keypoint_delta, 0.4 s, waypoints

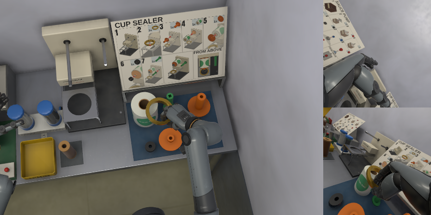R 29 1279 445, -29 94 16, -59 -30 75, 7, tips 17 33 123, 24 57 125, 6 56 125, -13 42 57. L -450 1024 390, 73 -16 66, 66 -9 -75, 96, tips 17 13 122, 29 -106 123, 6 -107 125, -18 -107 121. Base. Camera 2228, 1 93 36, 100 -1 0

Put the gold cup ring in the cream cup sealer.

R340488544508501490507507471t503525490i499486494m500487493r500500500 L500500500 B500500500
